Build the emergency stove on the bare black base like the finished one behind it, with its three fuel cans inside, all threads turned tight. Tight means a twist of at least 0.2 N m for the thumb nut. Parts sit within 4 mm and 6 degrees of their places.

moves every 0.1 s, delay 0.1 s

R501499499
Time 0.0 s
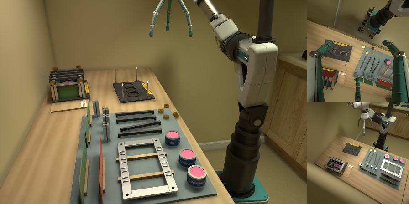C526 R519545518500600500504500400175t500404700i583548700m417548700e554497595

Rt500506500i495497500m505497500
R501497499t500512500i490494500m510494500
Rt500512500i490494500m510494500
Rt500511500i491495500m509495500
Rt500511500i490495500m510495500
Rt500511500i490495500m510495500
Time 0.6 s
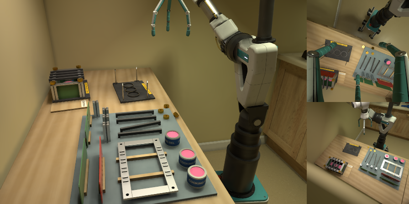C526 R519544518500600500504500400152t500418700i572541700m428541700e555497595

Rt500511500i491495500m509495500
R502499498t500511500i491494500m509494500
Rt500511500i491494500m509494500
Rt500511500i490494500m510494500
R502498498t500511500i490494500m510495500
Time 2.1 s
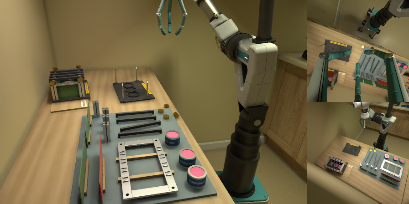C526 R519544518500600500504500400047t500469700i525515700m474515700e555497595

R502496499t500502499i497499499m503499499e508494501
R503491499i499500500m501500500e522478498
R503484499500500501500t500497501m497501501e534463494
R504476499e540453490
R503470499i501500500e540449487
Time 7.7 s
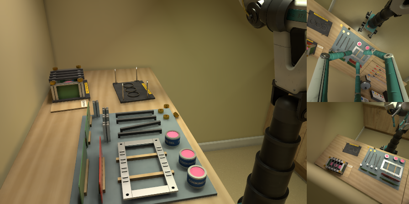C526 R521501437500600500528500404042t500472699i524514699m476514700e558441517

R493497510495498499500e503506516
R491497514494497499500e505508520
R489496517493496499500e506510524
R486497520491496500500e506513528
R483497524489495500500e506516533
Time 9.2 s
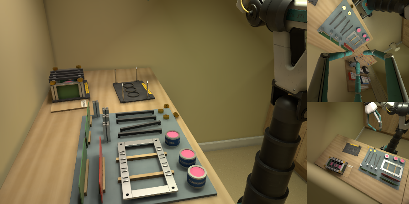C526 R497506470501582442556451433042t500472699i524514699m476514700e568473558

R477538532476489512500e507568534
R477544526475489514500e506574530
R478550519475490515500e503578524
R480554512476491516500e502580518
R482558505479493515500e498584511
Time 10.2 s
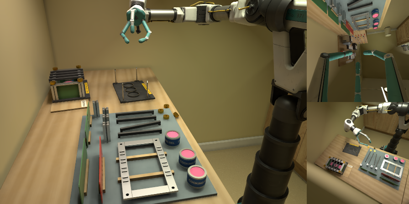C526 R481548474500537407584449480042t500472699i524514699m476514700e565536568

R496559446504491495500
R498555447510492491500
R500550450516493489500
R499546452519494490500
R498541453522495491500
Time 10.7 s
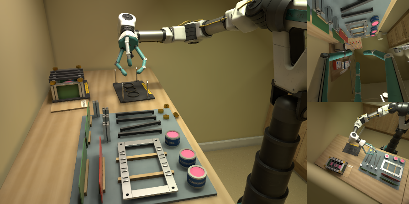C526 R480572453516548414580442483042t500472699i524514699m476514700e549552552

R497537454523495492500
R496531457524496494500
R495527460525497496500
R493521465526498499500
R491516469526499501500
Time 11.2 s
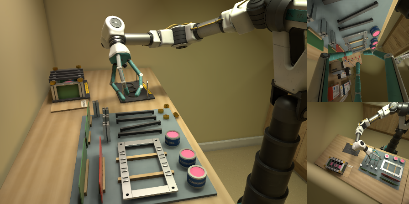C526 R478588437526571435576443468042t500472699i524514699m476514700e531552534

R488511474526500503500
R486507478526502504500e469475461
R485503482525503506500e473473464
R483499486523504507500e476471466
R483495490522504508500e480473468
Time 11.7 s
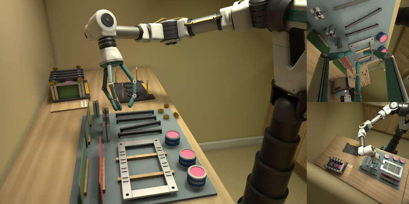C526 R472593430522590462577460451042t500472699i524514699m476514700e520545521

R482492493520504508500e483472471
R483490495518504509500
R484489496516505509500
R485488498515505509500
R487488499513504508500
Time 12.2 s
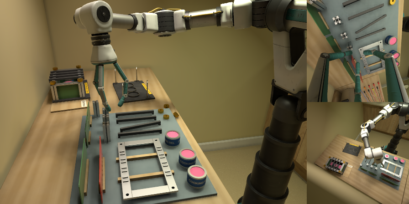C526 R463590429508599488577486437042t500472699i524514699m476514700e512532507

R489489499510504507500
R491490499508503505500
R494492500506502504500
R497494500504501503500
Re499494499
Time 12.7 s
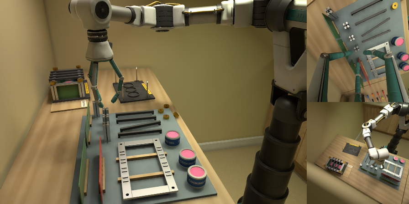C526 R458587430501600500574499433042t500472699i524514699m476514700e510527502

hold
hold
hold
hold
R501493499
R501491500500499500500
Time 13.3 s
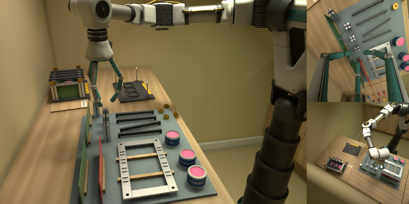C526 R458586430500600500574500433042t500472699i524514699m476514700e510526502

R501500500500493500500
R501515500500485500500
R500533501500473500500
R500544501500465500500
R501543501500471500500
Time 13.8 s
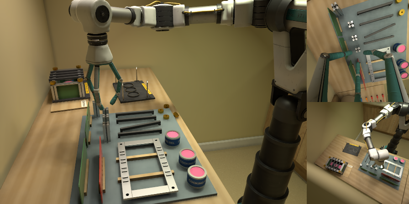C526 R458594431500600500589500454042t500472699i524514699m476514700e511529502

R501532500500482500500
R502518500
hold
R502502500
hold
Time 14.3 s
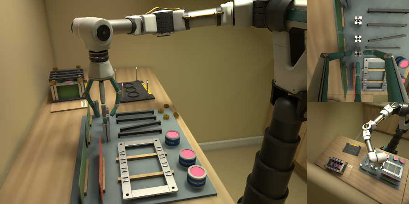C526 R458603431501600500595500469042t500472699i524514699m476514700e511533502

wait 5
R501498499
hold
hold
R501505500
R501512500500501501500
R501520500
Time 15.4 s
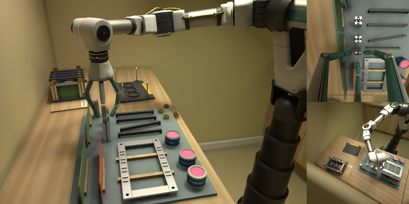C526 R458604431500600500595500469042t500472699i524514699m476514700e511533502

R501522500t500503500i498499500m503499500
R501520500t500505500i496498500m505498500
R502516499t500505500
R501509499t500505500i496498500m504497500
Rt500505500i496498500m504497500
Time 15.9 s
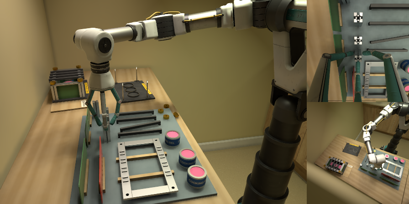C526 R457612431500600500595500468033t500477699i520512699m481512700e512537502

Rt500505500i496498500m504497500
Rt500505500i496498500m504498500
Rt500502499i498498499m503498499
Rt500506498i492495497m508496497
Rt500509496i487492495m513493495
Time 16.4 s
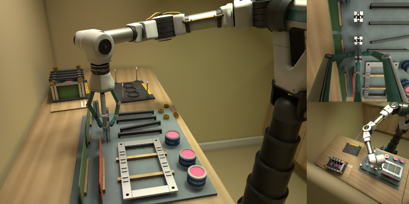C526 R457613431500600500595500468026t500482700i518511700m483509700e512537502

Rt500510497
R502494500i488491496
R502485500
R501471500i488490495
R501456499
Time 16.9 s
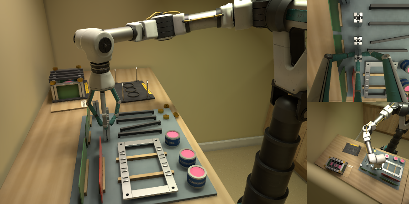C526 R457611432500600500595500468022t500483699i516511699m486508699e512537503

R501446506t500510497
R501443517
R499448536
R497457554
R495468568500499499500
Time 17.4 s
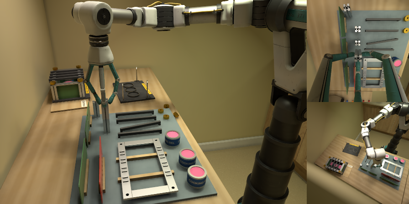C526 R457589441499600500595501468022t500483699i516510699m486508699e513526511

R495478577500498499500i488489495
R495486580
R495491581500498500500
R495494581500498500500
R495496581501498500500
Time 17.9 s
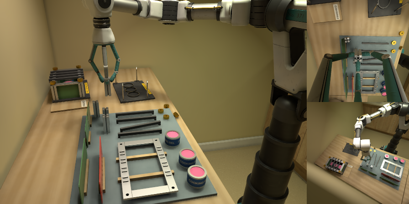C526 R454583474500600499595500470022t500483699i517510699m486508699e522524531

R495496581501498500500
R495496581501498500500
R495496582501497500500
R495496582
R495496582500498500500
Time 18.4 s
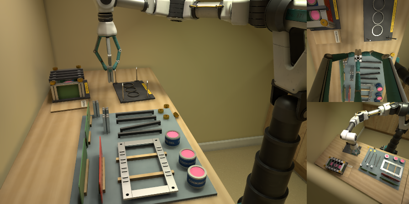C526 R451582505500600500596499473022t500483699i517510699m487508699e530522543

R495496581500498501500i488488495
R495495581501498501500
R495495581501498501500
R495495581501498500500
R495496581501498500500
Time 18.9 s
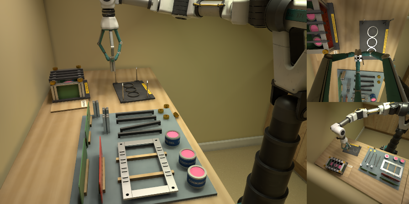C526 R449581540500600499597500476022t500483699i517509699m487508698e537520550

R496499575i488489495m508495497
R497504566
R498509549
R500513530
R501512514
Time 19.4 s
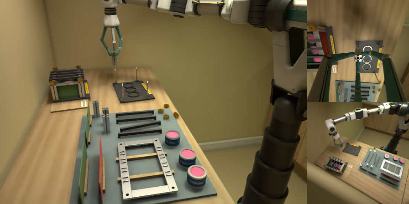C526 R446584569501600499597499477022t500483699i517509699m487508698e534518547

hold
hold
hold
R503499498
hold
Rt501510497m507495498
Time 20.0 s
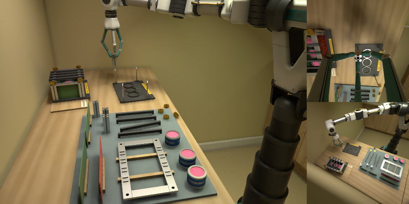C526 R446586571500600500597500477022t500483699i517509699m487508698e534519547

hold
hold
hold
hold
R504497497
hold
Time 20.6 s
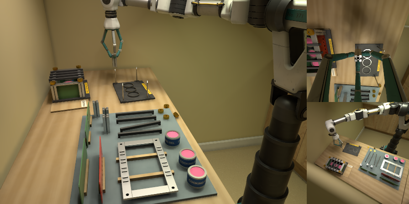C526 R446586571500600500597500477022t500483699i517509699m486508699e534519547

hold
hold
R502498498499500500500
hold
hold
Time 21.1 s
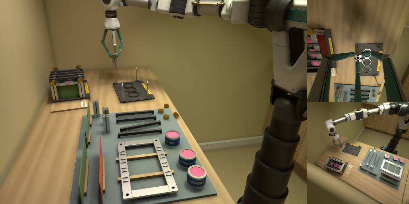C526 R446586570501600500597499477022t500483699i517509699m486508699e534519547

R503498497
R504499496501500501500t501510497m506495498
R504501495
R503503496
R502503497
